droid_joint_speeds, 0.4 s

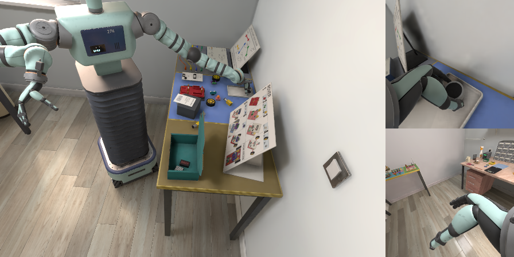R joints 63 88 -47 139 94 -119 -151, 450 -311 1131, 69 24 -68, 11 -97 -23, 81, tips 13 -10 103, 18 89 104, 3 90 105. L joints 20 50 20 38 14 -67 130, 345 806 819, 37 29 -88, 61 -79 -1, 30, tips 13 -9 105, 12 -68 106, 5 -36 62. Torso joints 295. Base. Camera 1133 -152 1691, -55 38 -74, 48 87 9

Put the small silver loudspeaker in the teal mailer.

[0.00, 0.00, 0.00, 0.00, 0.00, 0.00, 0.00, 0.00, 0.000, 0.000, 0.000, 0.000, 0.000, 0.000, 0.000, 0.000, 0.000, -0.06, -0.01, 0.06, 0.16, 0.05, -0.13, 0.00, 0.83, 0.000, -0.010, -0.002, 0.002, 0.013, -0.002, 0.000, 0.000, 0.000, 0.000, 0.000, 0.000, 0.000]
